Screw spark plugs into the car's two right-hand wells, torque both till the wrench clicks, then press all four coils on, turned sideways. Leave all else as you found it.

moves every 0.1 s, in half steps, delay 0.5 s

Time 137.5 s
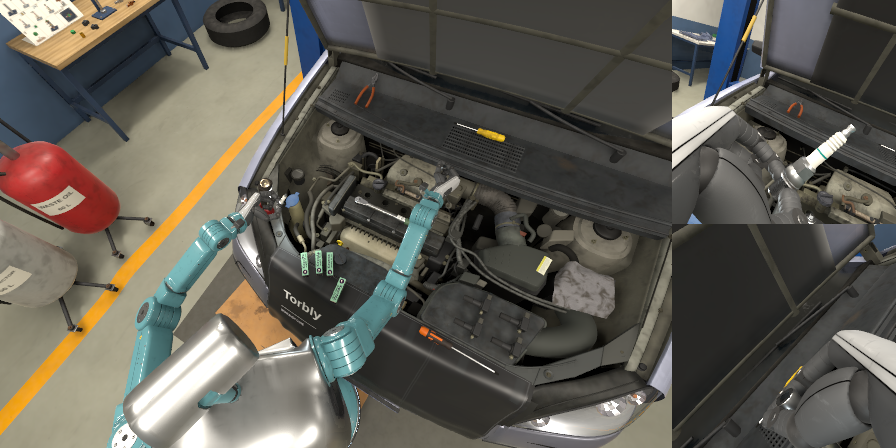C562 R583717424491509599600500509000t517544623i517552624m507545562e532751319 L450709382587546515513506401002t518466606i519443607m507455563e367717300

R451502511
R458502528
R472502543
R489502552i508466477
R509502550
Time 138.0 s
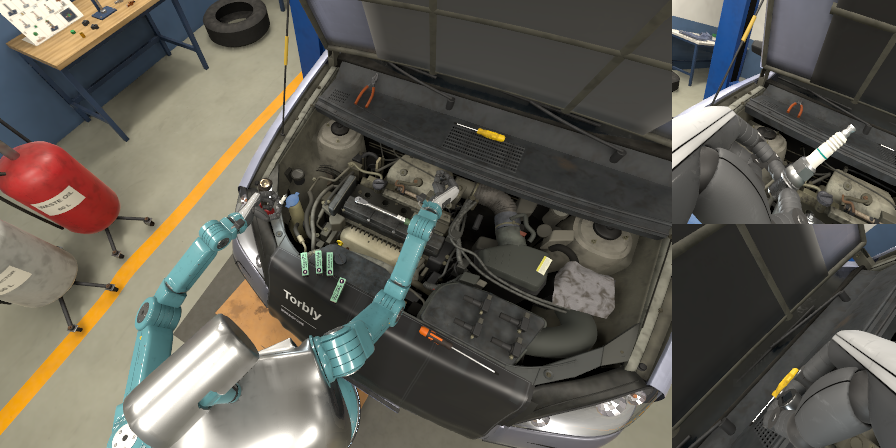C562 R578717414491509599600500509000t516543623i517551624m507545562e531757313 L450709382587546515513506401002t518466606i519443607m507455563e367717300

R528500542t507534480
R543500528
R552502511
R538500488
R504500462
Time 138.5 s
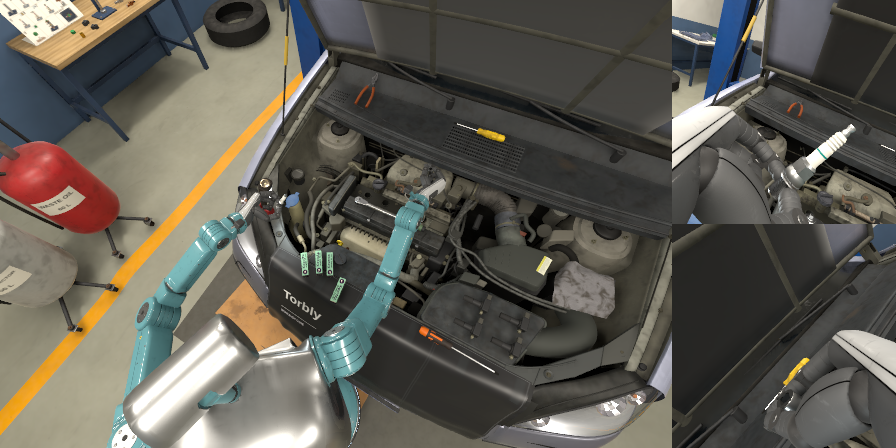C562 R570717424491509599600500509000t515543623i517551624m507545562e524756319 L450709382587546515513506401002t518466606i519443607m507455563e367717300

R482500455
R485500473
hold
R500500500
hold
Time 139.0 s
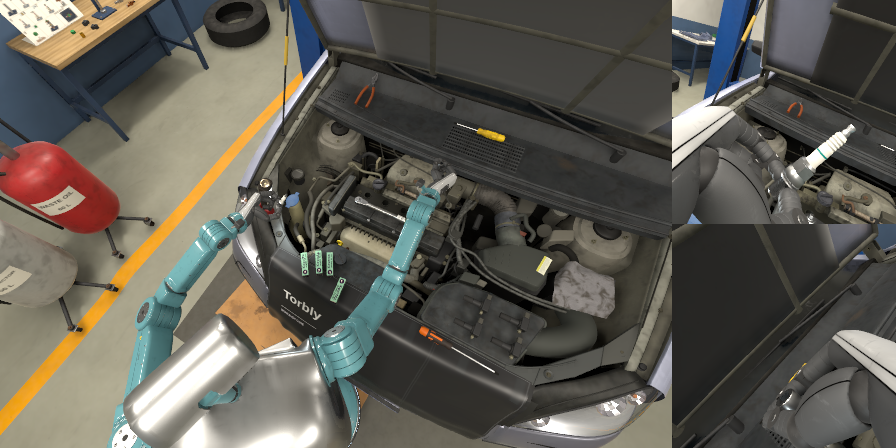C562 R580717426491509599600500509000t517543623i517551624m507545562e529750322 L450709382587546515513506401002t518466606i519443607m507455563e367717300

hold
hold
R503496500
R503494500
R504490499
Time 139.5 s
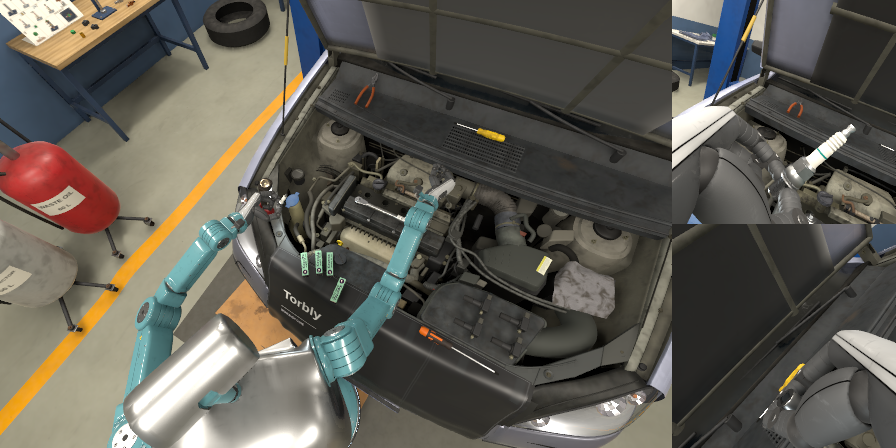C562 R577717421491509599600500509000t516543623i517551624m507545562e528754319 L450709382587546515513506401002t518466606i519443607m507455563e367717300

R503488497
hold
hold
R500498500
hold
hold
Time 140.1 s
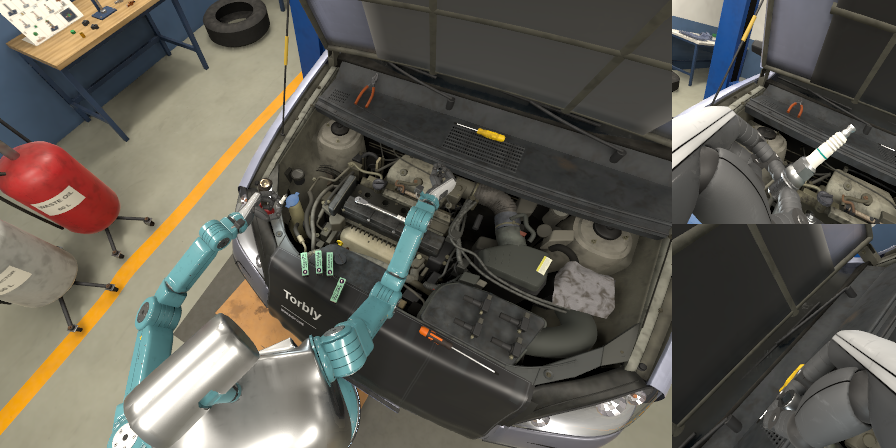C562 R578716421491509599600500509000t516543623i517551624m507545562e529754319 L450709382587546515513506401002t518466606i519443607m507455563e367717300

hold
Lt501493496i501505498
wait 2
R500498494
R501498492
R502498493
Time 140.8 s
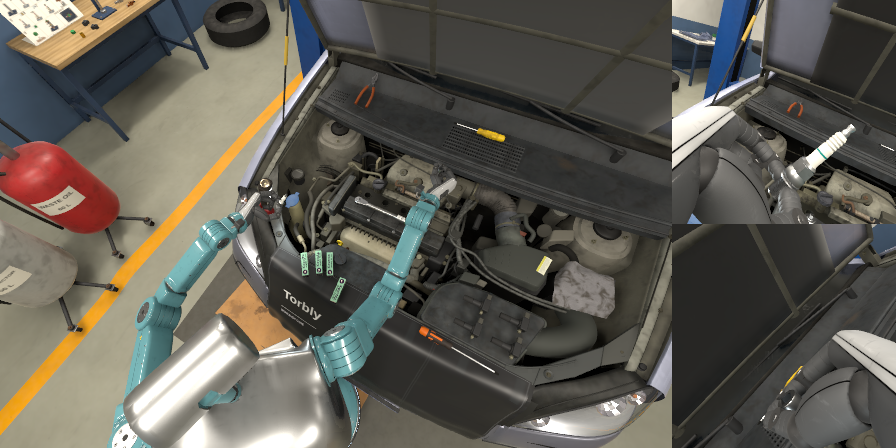C562 R578715421491509599600500509000t516543623i517551624m507545562e529754319 L450709382587546515513506401002t518466606i519443607m507455563e367717300

hold
hold
hold
hold
R500502500
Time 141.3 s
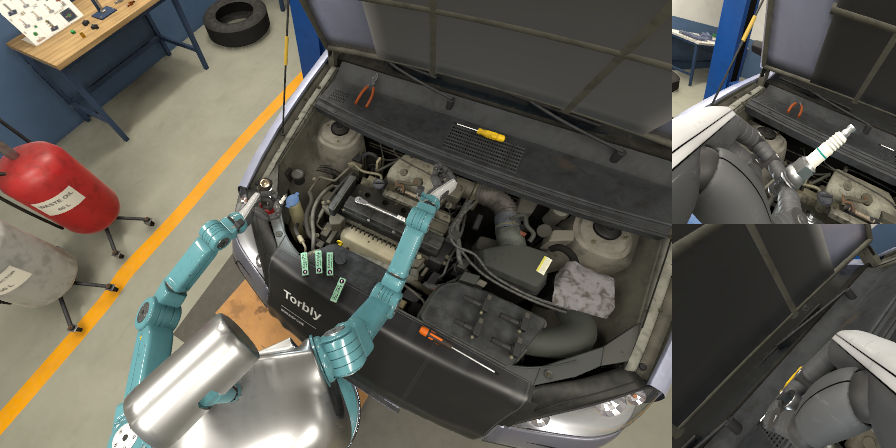C562 R578715420491509599600500509000t516543623i517551624m507545562e529754318 L450709382587546515513506401001t518466606i519443607m507455563e367717300

R500506500
R499510498
R499510498
R500510500
R500498500t507534480
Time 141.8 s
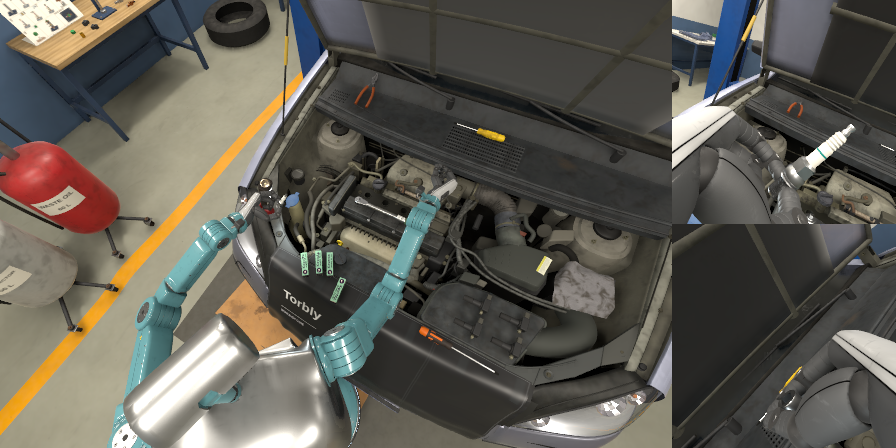C562 R579715420491509599600500509000t516543623i517551624m507545562e529754318 L450709382587546515513506401001t518466606i519443607m507455563e367717300

hold
hold
hold
hold
Ri508467477
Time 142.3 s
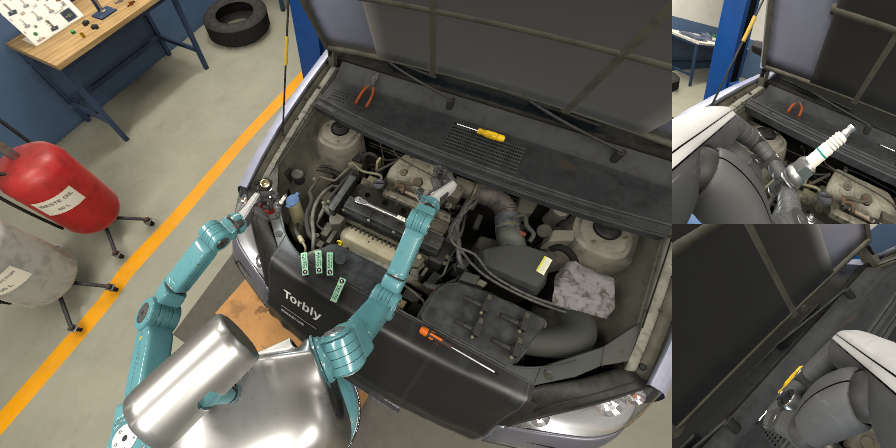C562 R578717420491509599600500509000t516543623i517551624m507545562e529755318 L450709382587546515513506401001t518466606i519443607m507455563e367717300

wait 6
R500494500
R500488500
R497488500
R495494497
R493498495
R495498497
R497498497
hold
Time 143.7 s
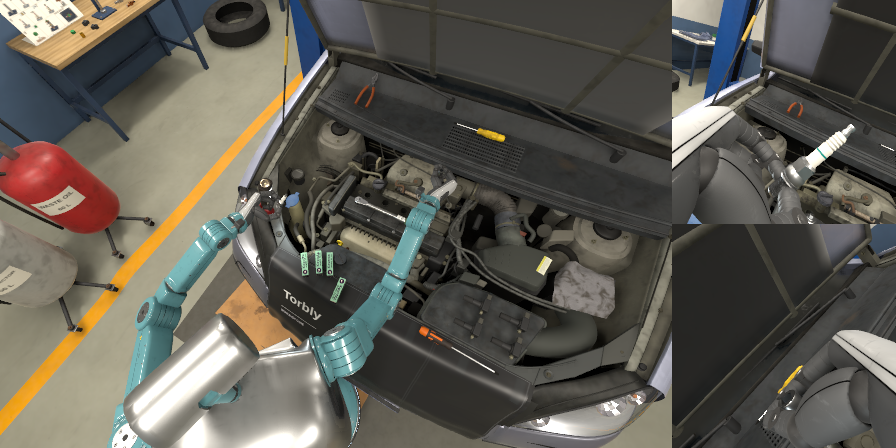C562 R578716420491509599600500509000t516543623i517551624m507545562e529754318 L450709382587546515513506401001t518466606i519443607m507455563e367717300

Ri508467478
hold
hold
R500498500
R501500502
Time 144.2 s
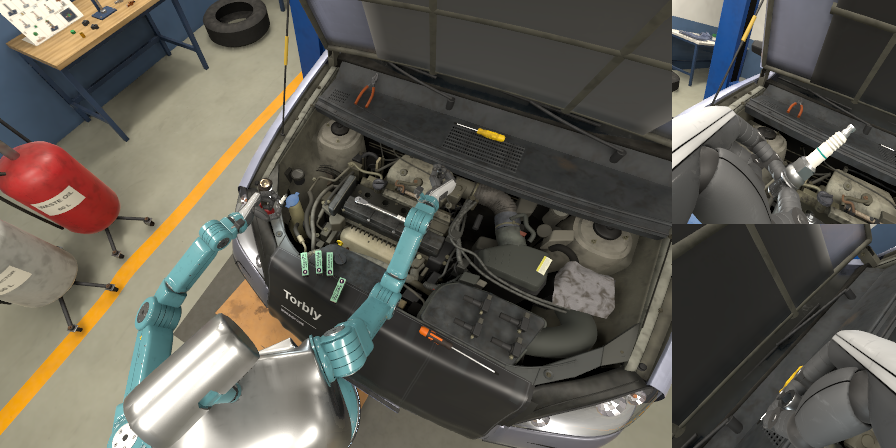C562 R577715420491509599600500509000t516543623i517551624m507545562e528755318 L450709382587546515513506401001t518466606i519443607m507455563e367717300

R503500503
R503500503 Lt500494497i501506497
hold
hold
hold
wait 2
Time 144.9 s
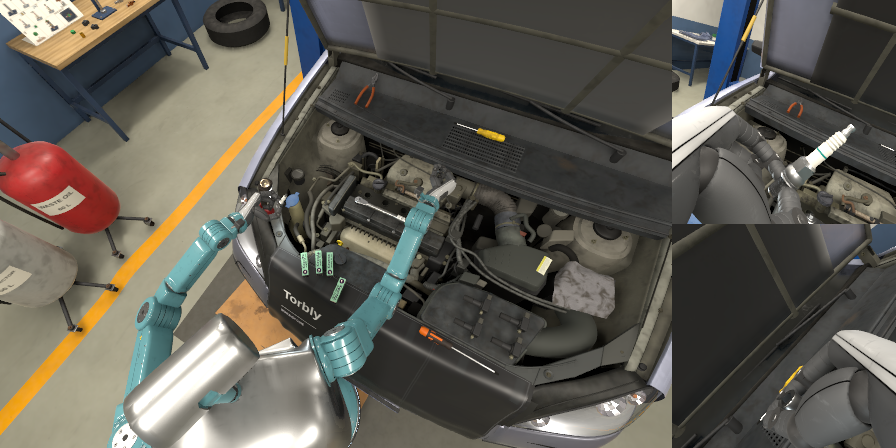C562 R578715420491509599600500509000t516543623i517551624m507545562e528755318 L450709382587546515513506401001t518466606i519443607m507455563e367717300

hold
hold
hold
R501498502
hold
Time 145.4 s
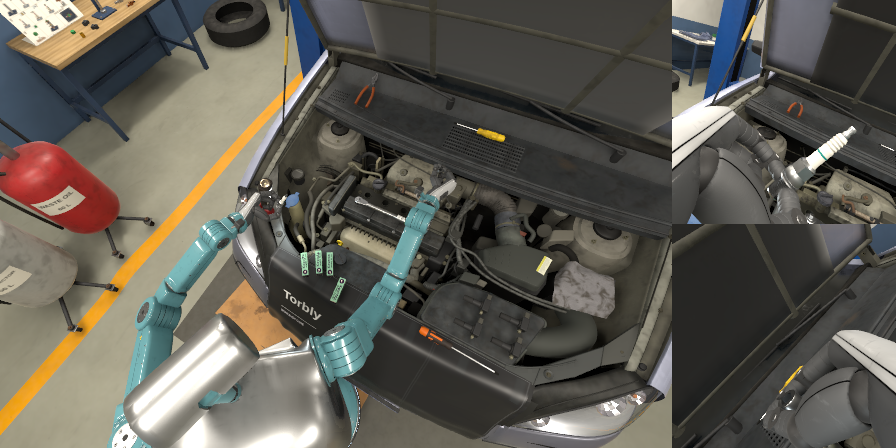C562 R578716420491509599600500509000t516543623i517551624m507545562e528754318 L450709382587546515513506401001t517466606i519443607m507455563e367717300

R501498502
hold
hold
hold
hold
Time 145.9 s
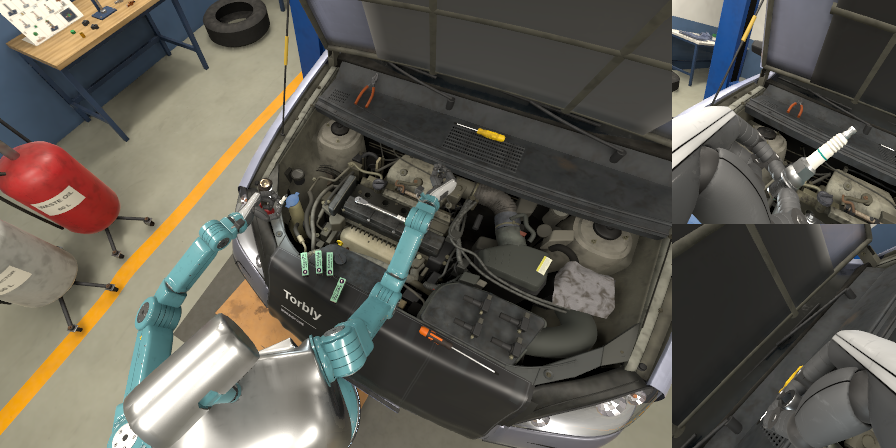C562 R578716420491509599600500509000t516543623i517551624m507545562e528754319 L450709382587546515513506401001t517466606i519443607m507455563e367717300

hold
R500500497
R502504496
R502508499
R500510500
R500510500
R500498500
hold
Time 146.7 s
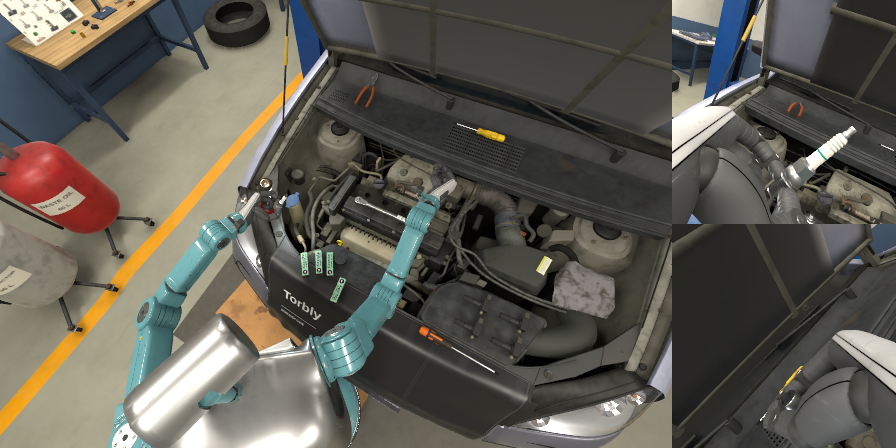C562 R578716420491509599600500509000t516543623i517551624m507545562e529754319 L450709382587546515513506401001t517466606i519443607m507455563e367717300

hold
hold
hold
hold
hold
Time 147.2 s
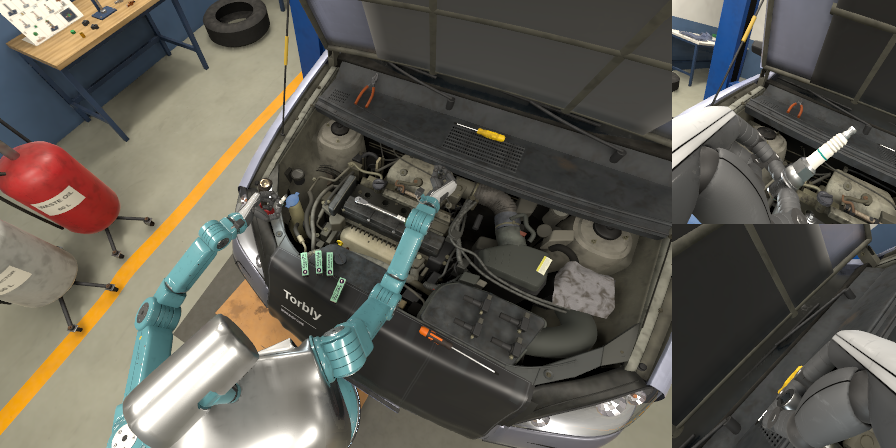C562 R578717420491509599600500509000t516543623i517551624m507545562e528755318 L450709382587546515513506401001t517466606i519443607m507455563e367717300

hold
Rt507535479
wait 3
R499494498
R499492498
R502492496
R502494493
Lt502494498
R500498497
hold
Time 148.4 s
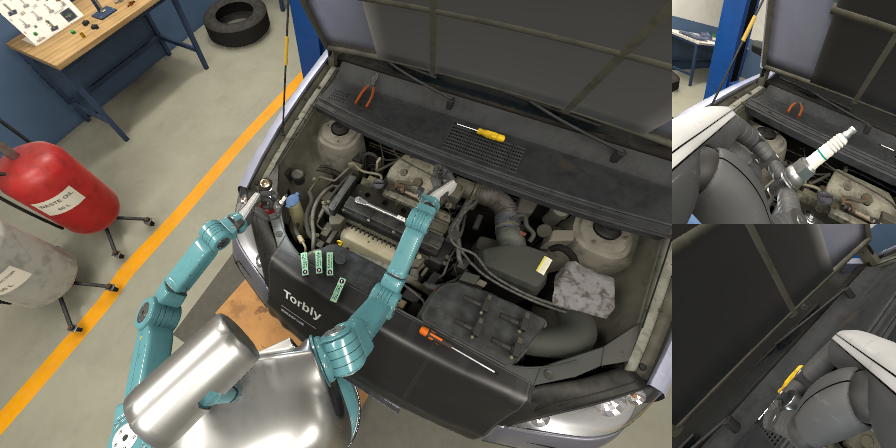C562 R578716420491509599600500509000t516543623i517551624m507545562e528755318 L450709382587546515513506401001t517466606i519443607m507455563e367717300

hold
hold
hold
hold
hold
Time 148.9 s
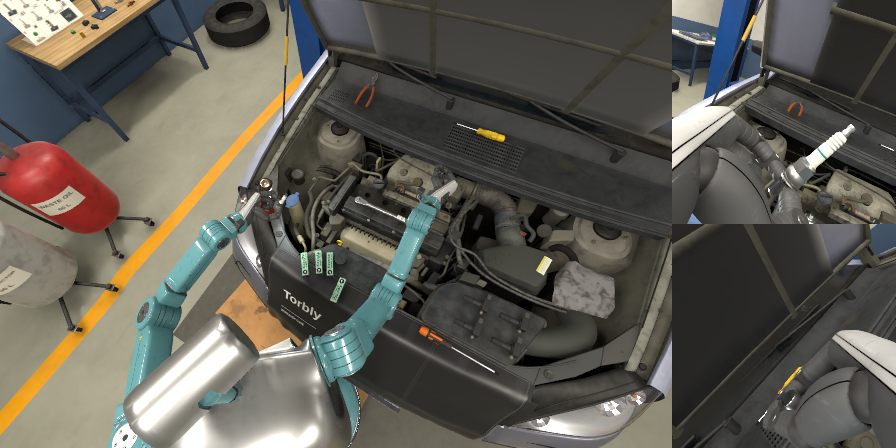C562 R579716419491509599600500509000t516543623i517551624m507545562e529755318 L450709382587546515513506401002t518466606i519443607m507455563e367717300

hold
hold
hold
hold
hold
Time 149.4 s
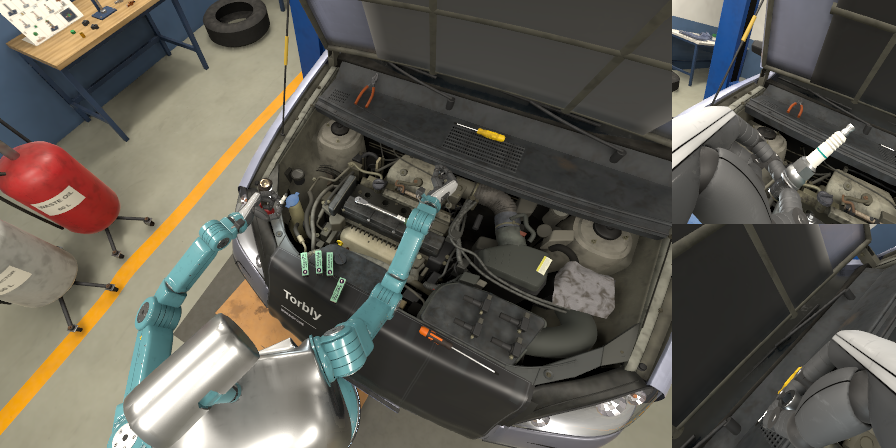C562 R579716419491509599600500509000t516543623i517551624m507545562e529755318 L450709382587546515513506401002t518466607i519443607m507455563e367717300

hold
hold
hold
hold
hold
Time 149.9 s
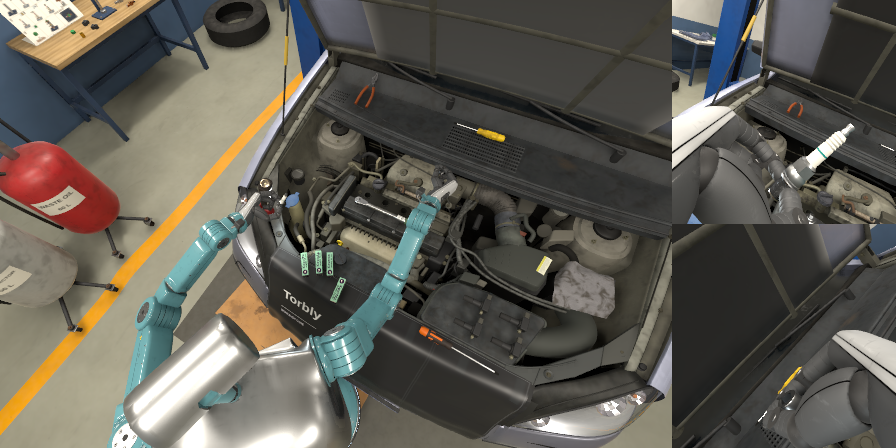C562 R579716419491509599600500509000t516543623i517551624m507545562e529755318 L450709382587546515513506401002t518466607i519443607m507455563e367717300

hold
hold
hold
hold
hold
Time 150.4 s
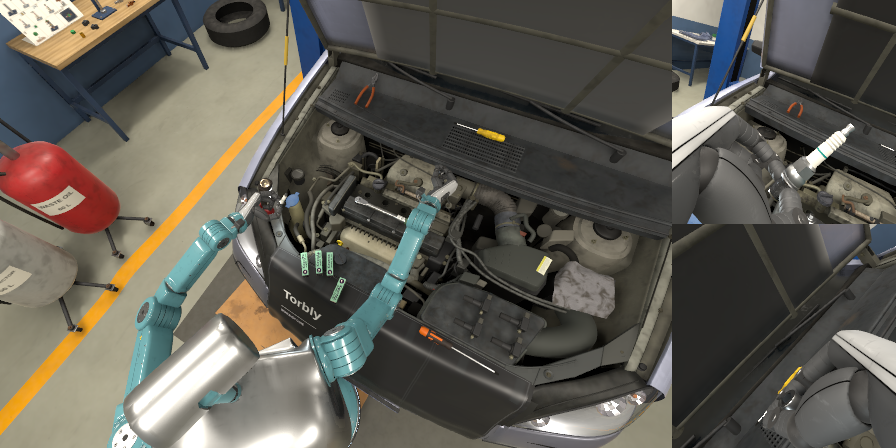C562 R579716419491509599600500509000t516543623i517551624m507545562e529755318 L450709382587546515513506401002t518466607i519443607m507455563e367717300

hold
hold
hold
hold
hold
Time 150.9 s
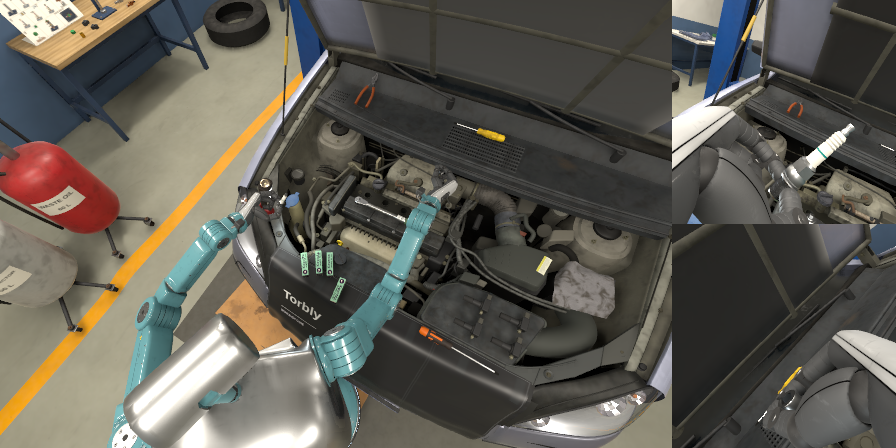C562 R579716419491509599600500509000t516543623i517551624m507545562e529755318 L450709382587546515513506401002t518466607i519443607m507455563e367717300

hold
hold
hold
hold
R498498501
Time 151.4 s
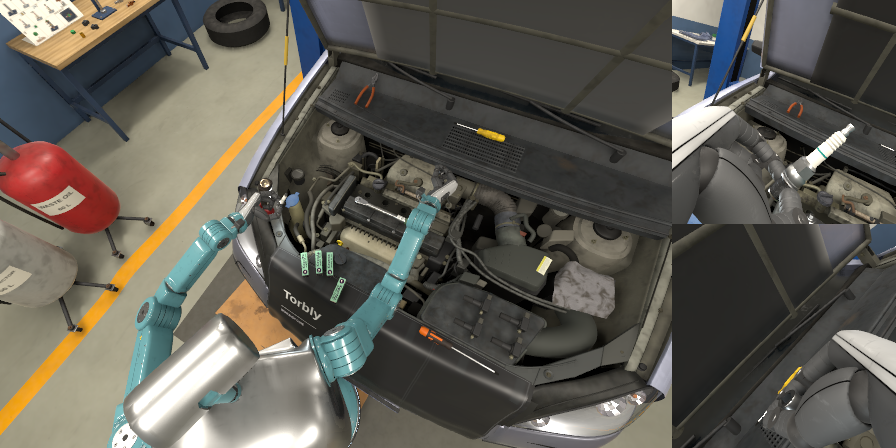C562 R579716419491509599600500509000t516543623i517551624m507545562e529755318 L450709382587546515513506401002t518466607i519443607m507455563e367717300

Lt500494496
hold
hold
R500502500
hold
